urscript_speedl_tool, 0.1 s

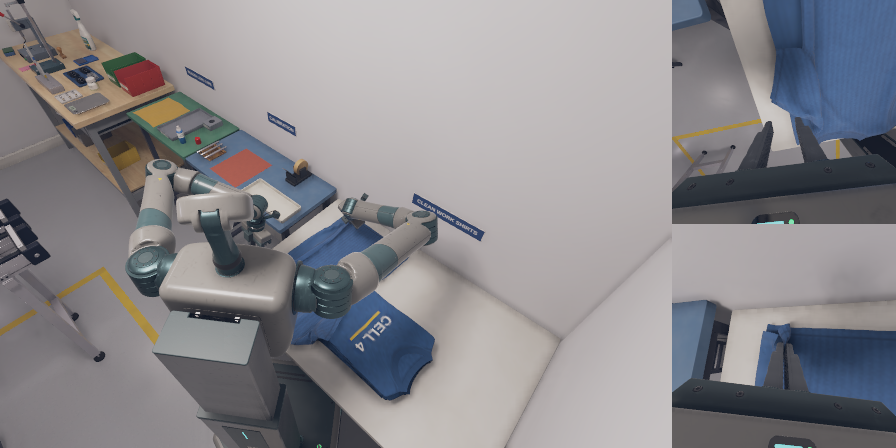R 71 1246 1155, 2 85 53, 65 39 -66, 4. L -317 1167 877, -13 98 -14, 69 -1 -72, 41. Base. Camera 1276, 0 74 67, 100 0 0

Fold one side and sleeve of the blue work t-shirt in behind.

speedl(in_tool([0.000, 0.000, 0.000, 0.00, 0.00, 0.00]), a=5) # right
rq_move(244) # right
speedl(in_tool([0.099, -0.033, 0.080, -0.10, 0.12, 0.31]), a=5) # left
rq_move(179) # left
set_base([0.000, 0.000, 0.00])
